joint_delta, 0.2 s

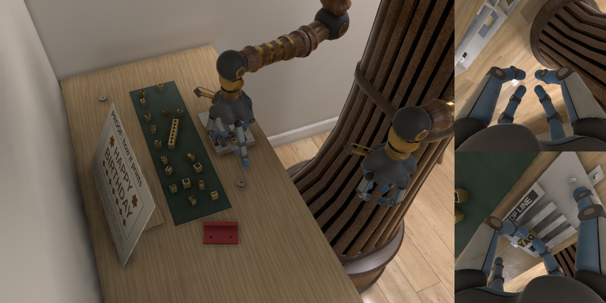R joints -13 -10 -1 111 0 -101 -162, 446 -144 847, 0 0 -100, -100 7 0, 18, tips 0 -19 163, 116 0 177, 1 19 164, -122 0 175. L joints -5 -50 1 138 1 -87 94, 177 240 874, 0 0 -100, -1 -100 0, 34, tips 0 27 179, 27 0 179, 0 -27 178, -27 0 179. Torso joints 557. Base. Camera 826 638 1844, -27 -57 -78, -91 42 0

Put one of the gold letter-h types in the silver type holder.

R500501500512500487500501t500500500i515500492m499500500r489500493 L500500500500500500500501t500500500i500500500m500499500r500500499 B500500500
